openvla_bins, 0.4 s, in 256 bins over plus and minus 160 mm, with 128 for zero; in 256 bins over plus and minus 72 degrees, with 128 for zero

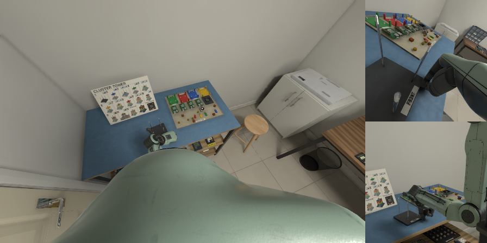R -102 136 950, -9 37 92, 88 -40 25, 0, tips 10 55 144, 25 50 145, 8 53 78, -14 51 70. Base. Camera 893, 0 -53 -85

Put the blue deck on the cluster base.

127 113 137 128 128 128 0 126 116 131 127 139 132 128 128 130 128 128 128 128 128 128
